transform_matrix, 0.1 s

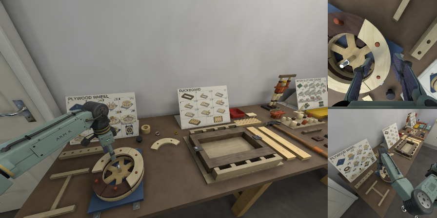R 659 161 74, 0 0 -100, 87 50 0, 55. Base. Camera 245 -19 534, 85 -19 -49, -21 -98 0
matrix: -0.499 0.867 0.000 0.659 0.867 0.499 -0.002 0.161 -0.002 -0.001 -1.000 0.074; gripper: 0.055
base: 0.000 0.000 0.000

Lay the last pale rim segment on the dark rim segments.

matrix: -0.484 0.875 0.000 0.663 0.875 0.484 -0.002 0.150 -0.002 -0.001 -1.000 0.099
